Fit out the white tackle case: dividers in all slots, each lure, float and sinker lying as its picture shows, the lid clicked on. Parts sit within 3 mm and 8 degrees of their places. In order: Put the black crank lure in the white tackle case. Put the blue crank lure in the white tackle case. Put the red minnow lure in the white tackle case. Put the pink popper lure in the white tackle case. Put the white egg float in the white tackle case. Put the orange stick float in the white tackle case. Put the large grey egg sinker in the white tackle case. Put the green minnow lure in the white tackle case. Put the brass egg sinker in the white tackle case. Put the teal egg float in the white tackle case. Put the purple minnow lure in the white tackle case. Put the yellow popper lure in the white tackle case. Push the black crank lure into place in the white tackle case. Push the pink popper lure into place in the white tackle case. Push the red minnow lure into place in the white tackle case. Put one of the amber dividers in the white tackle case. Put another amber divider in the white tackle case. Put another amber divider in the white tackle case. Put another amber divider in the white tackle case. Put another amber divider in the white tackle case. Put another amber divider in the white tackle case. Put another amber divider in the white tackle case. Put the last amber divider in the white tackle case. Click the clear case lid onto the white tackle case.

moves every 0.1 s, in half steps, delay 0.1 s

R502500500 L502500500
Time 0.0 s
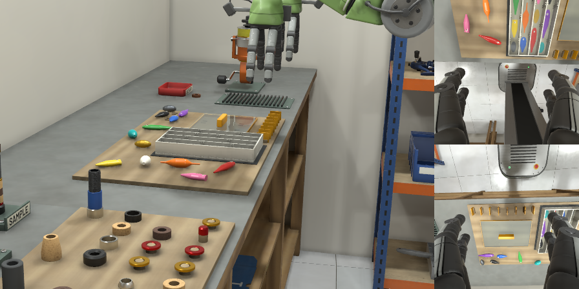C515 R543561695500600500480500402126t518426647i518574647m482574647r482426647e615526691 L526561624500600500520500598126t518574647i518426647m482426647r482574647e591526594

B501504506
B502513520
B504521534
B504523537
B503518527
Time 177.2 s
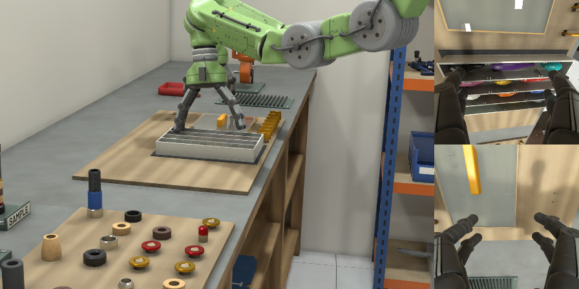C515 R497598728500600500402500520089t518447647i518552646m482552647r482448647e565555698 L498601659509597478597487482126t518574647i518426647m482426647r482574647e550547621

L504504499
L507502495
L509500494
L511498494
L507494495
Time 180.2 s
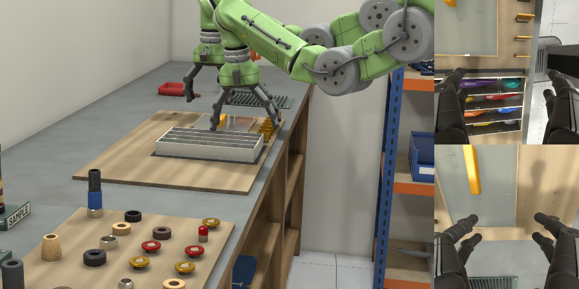C515 R497598729500600500402500520089t518447647i518552646m482552647r482448647e565556698 L515597661516598512597487479126t518574647i518426647m482426647r482574647e563557607

L413496477521498496500
L419500478519498496500
L448514485513500499500
L479524493506500501500
L498518498
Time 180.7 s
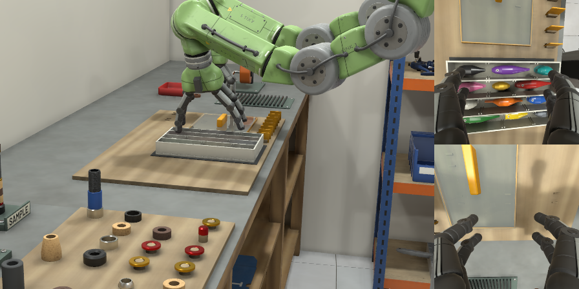C515 R497598729500600500402500520089t518447647i518552646m482552647r482448647e565556698 L498601657519595526597487478126t518574647i518426647m482426647r482574647e553557605

hold
L502504498
L502508498
L505506497
L509500496
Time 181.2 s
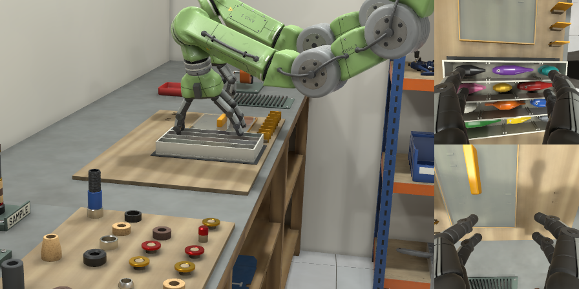C515 R497598729500600500402500520089t518447647i518552646m482552647r482448647e565556698 L498602657518595526597488478126t518574647i518426647m482425646r482574647e553558604

L511500496
L511500496
L507494497
L502488498
L500480498
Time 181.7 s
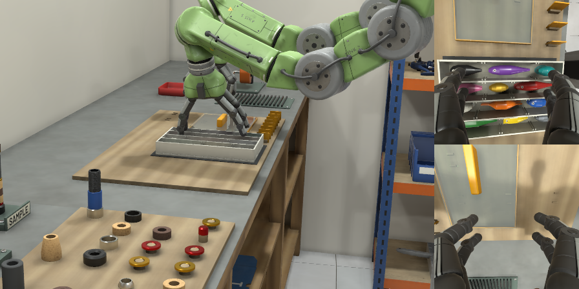C515 R497598729500600500402500520089t518447647i518552646m482552647r482448647e565556698 L500601657518595526597487478126t518574647i518426647m482426646r482574647e554558604

L500474498
L502472498
L502474498
L502484498
hold
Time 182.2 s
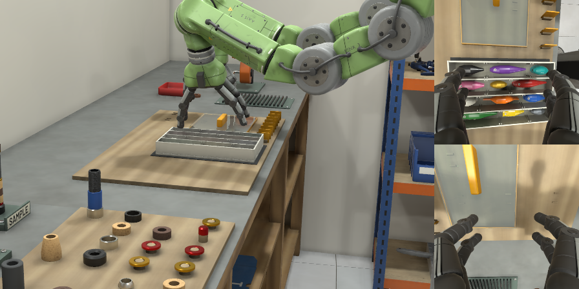C515 R497598729500600500402500520089t518447647i518552646m482552647r482448647e565556698 L500595657518595526597487478126t518574647i518426647m482426646r482574647e554556605

hold
L501500488501498506500e505518495
L500500480499498516500e519526488
L498500469497498526500e532528482
L497498465495496532500e543526479
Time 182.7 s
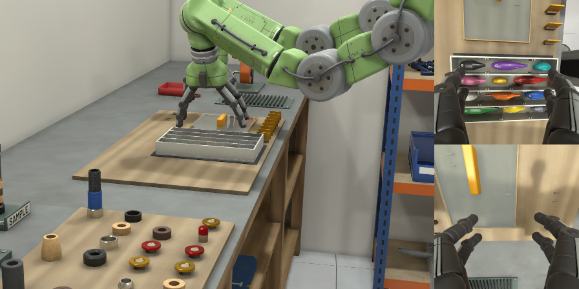C515 R497598729500600500402500520089t518447647i518552646m482552647r482448647e565556698 L499595652504597524598501480126t518574647i518426647m482426646r482574647e558561602

L497500467496496528500
L497498475496498520500
L499500485497500512500
L501500496499500504500
hold
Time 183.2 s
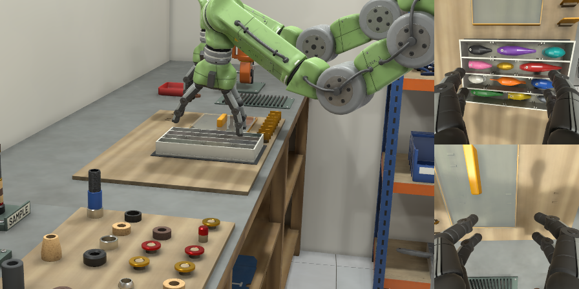C515 R497598729500600500402500520089t518447647i518552646m482552647r482448647e565557698 L498595648491597522597513481126t518574647i518426647m482426646r482574647e565565599

hold
L500512498
L500524498
L502526498
L502522498
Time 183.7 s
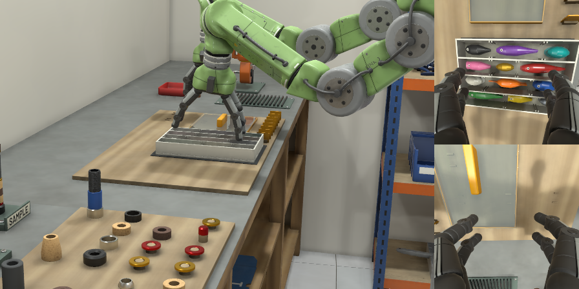C515 R497598729500600500402500520089t518447647i518552646m482552647r482448647e565557698 L498599648492597522597513481126t518574647i518426647m482426646r482574647e566566598

L502516498
L500508498
L498504500
L496500501
L498496500
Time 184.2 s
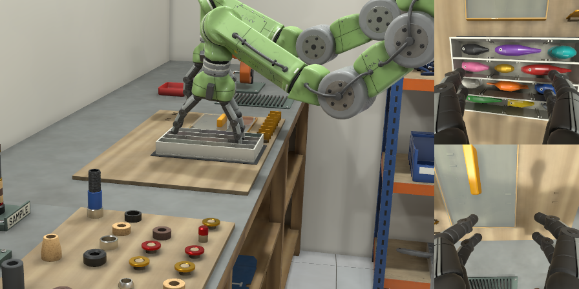C515 R497598729500600500402500520089t518447647i518552646m482552647r482448647e565557698 L497602648492597522597513481126t518574647i518426647m482426646r482575646e565567598

L500490498
L502482498
L502476498
L502474498
L502474498
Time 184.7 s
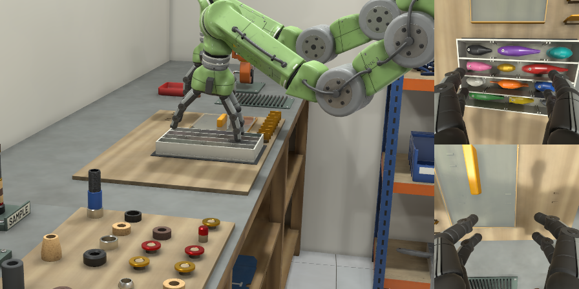C515 R497598729500600500402500520089t518447647i518552646m482552647r482448647e565557698 L497596648491597522597513481126t518574647i518426647m482426646r482574647e565565599

L502484498
hold
hold
L498500510502500498500
L495498522506500499500
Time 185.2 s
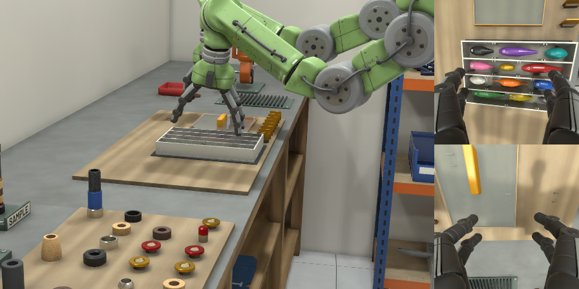C515 R497598729500600500402500520089t518447647i518552646m482552647r482448647e565557698 L497595649492597523597512481126t518574647i518426647m482426646r482574647e564564600

L490496535510500500500
L489496541511500498500
L492496537511502498500
L496498528509502498500
L499498514506500499500
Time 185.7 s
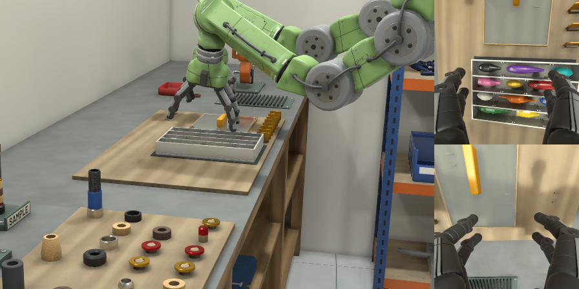C515 R497598729500600500402500520089t518447647i518552646m482552647r482448647e565557698 L494595660494595531597512481126t518574647i518426647m482426646r482574647e560563603

hold
hold
hold
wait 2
L500500498
L499500496
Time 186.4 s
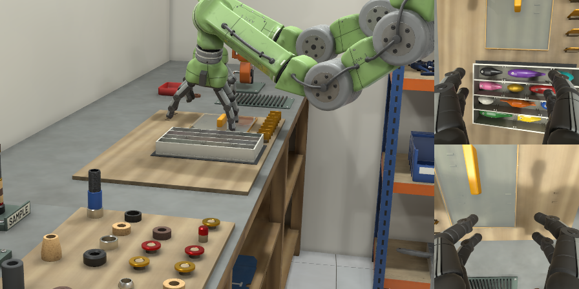C515 R497598729500600500402500520089t518447647i518552646m482552647r482448647e565557698 L494595660494595532597513482126t518574647i518426647m482426646r482574647e560564603

L501500496
hold
hold
hold
L500512498
L500524498
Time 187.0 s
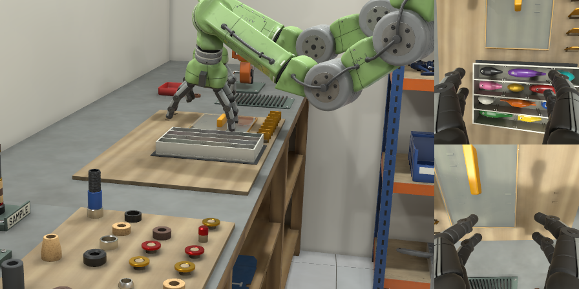C515 R497598729500600500402500520089t518447647i518552646m482552647r482448647e565557698 L494596660493595532597513482126t518574647i518426647m482426646r482574647e560564603

L502526498
L502522498
L502516498
L500510498
L495504497
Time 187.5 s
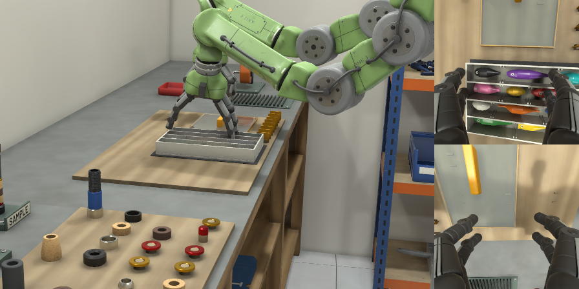C515 R497598729500600500402500520089t518447647i518552646m482552647r482448647e565557698 L494602660494595532597513482126t518574647i518426647m482426646r482575646e561566602

L491502494
L493498494
L498492498r500497501
L502482498
L502472498r500499500
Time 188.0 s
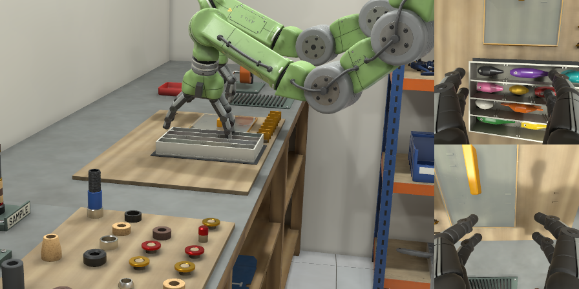C515 R497598729500600500402500520089t518447647i518552646m482552647r482448647e565557698 L492600659494595532598513482126t518574647i518426647m482426646r482574647e559565602

L502470498
L502472498r500501500
L502484498
hold
L500498498
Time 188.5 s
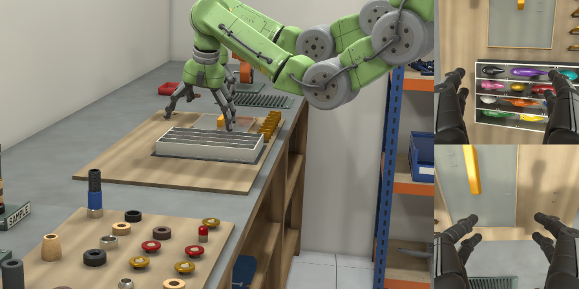C515 R497598729500600500402500520089t518447647i518552646m482552647r482448647e565557698 L492595659493595532597513482126t518574647i518426647m482426646r482574647e559563603

hold
B499500500
B491500500
B476500500
B461500500
L515490497500500502500 B452500500
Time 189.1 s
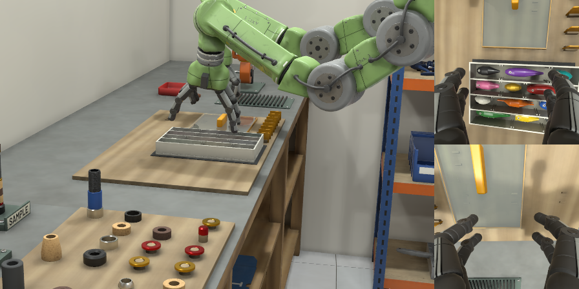C515 R508598727500600500402501520089t518447647i518552646m482552647r482448647e575557697 L503596658494595532598512482126t518574647i518426647m482426646r482574647e568563602

B451500501
B459500501
B474500500
hold
hold
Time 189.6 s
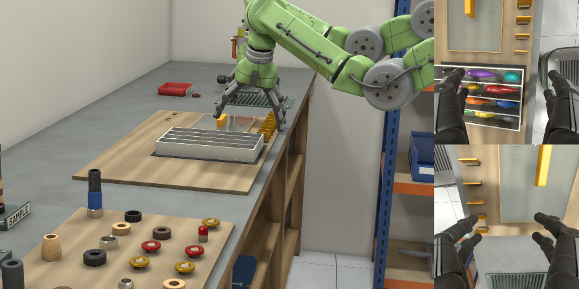C515 R526597725499600500402499520089t518447647i518552646m482552647r482448647e592557695 L521594656493595531597514482126t518574647i518426647m482426646r482574647e585563600

L488508499
hold
hold
hold
hold
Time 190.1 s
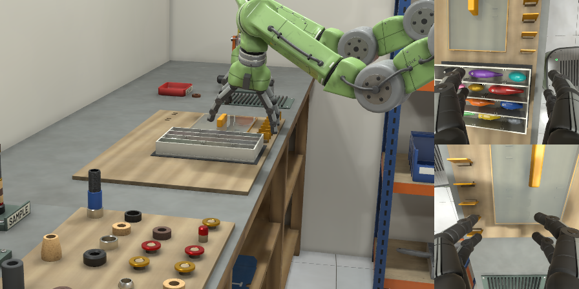C515 R524597726500600500402500520089t518447647i518552646m482552647r482448647e591557695 L519595656493595531597513482126t518574647i518426647m482426646r482574647e585563600

hold
hold
hold
R503498484502490500500t500506500i500496500m500497500r500503500 L503498484498500500500
R507496469504476501500t500512500i500490500m500491500r500509500 L509498467496500499500
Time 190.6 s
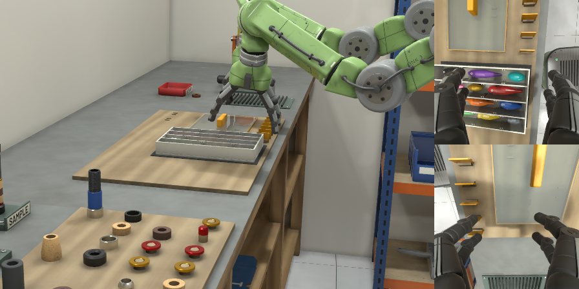C515 R523598725500600500401500517086t518449647i518551646m482552647r482449647e592557695 L518595655494595531598512482126t518574647i518426647m482426646r482574647e585563600

R507496450503460503500t500512500i500488500m500489500r500511500 L512500445494500499500
R504496435505448503500i500488500m500489500r500512500 L509500428492500498500
R502498416507434504500t500504500i500488500m500488500r500512500 L509502410488500497500
R502500404507424506500t500503500i500488500m500488500r500512500 L512504398486500497500
R505500399505418507500t500508500i500488500m500488500r500512500 L513504390484500497500
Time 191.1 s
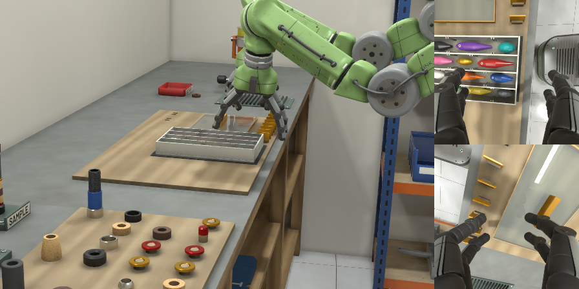C515 R524598706495600505407497464055t518462647i518533647m482534647r482466647e599559685 L521596635495597523598509481126t518574647i518426647m482426646r482574647e590564592

R505498399505416507500t500512500i500488500m500487500r500512500 L514504386484500497500
R505498401502416509500t500512500i500488500m500487500r500513500 L514504386484500497500
R504500405500418508500t500512500i500489500m500488500r500512500 L514504386484500497500
R504500417500430508500t500513500i500495500m500494500r500506500 L511504390484500497500
R503498431499442506500t500502499m500497499r500503499 L508504395484500497500
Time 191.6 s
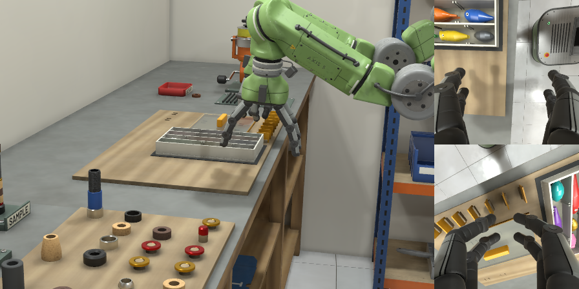C515 R525598678484599499463493407019t518482647i518517647m482517647r482483647e607562678 L526597601498600509598503480126t518574647i518426647m482426646r482574647e597562584

R503498449499456504500t500502499i500495499m500494498r500506498 L506504405484500499500
R503500466499470504500t500503500i500498500m500498500r500502500 L509504422486500497500
R504500482498486502500t500503500i500497499m500498499r500502499 L510502443490500498500
R503500495498496500500t500502500m500498500r500502500 L511500459494500499500
Rt500501500i500501500m500501500r500499500 L509500479496500499500
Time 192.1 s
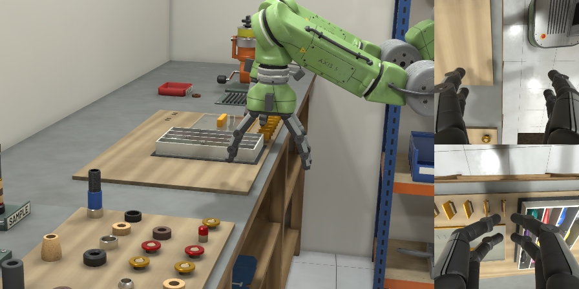C515 R526598671483598495481492402014t518484646i518514646m482513646r482487646e609562677 L528598585500600501598500479126t518574647i518426647m482426646r482574647e601560581

Rt500502500i500498500m500498500r500502500
hold
Ri500501501m500501501r500498501
hold
R502498500
R502498502t500499500i500501500r500499500
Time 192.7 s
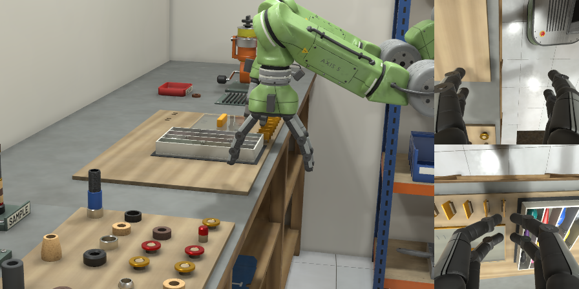C515 R525598671483598495481492402012t518486646i518514647m482514647r482486647e608562677 L528598584500600500598500480126t518574647i518426647m482426646r482574647e601560581

Rm500501500 L502498502
R502498502 Le510476502
L502498500
Le511476498
Le510478500
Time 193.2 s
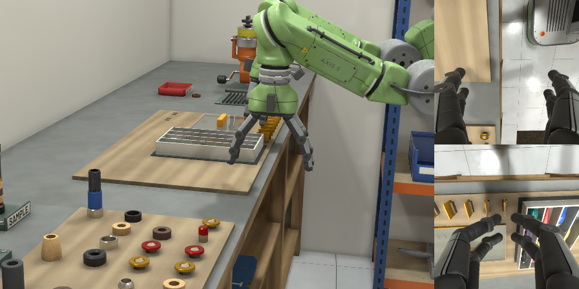C515 R525598672483598495481492402014t518485646i518515647m482515647r482485647e608562677 L528598584500600500598500480126t518574647i518426647m482426646r482574647e601560581

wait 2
R502504500506500499500
R504510501510500500500
R504518499511500498500
R502524498509500498500
R500522500
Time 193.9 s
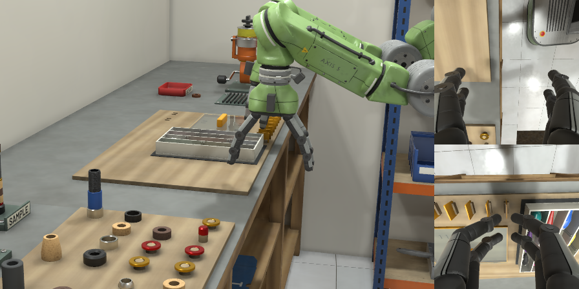C515 R526601672484599502481499402014t518485646i518515647m482515647r482485647e609563676 L528598584500600500598500480126t518574647i518426647m482426646r482574647e601560581

R502518500
R502516500
R502514500
R502508500
hold
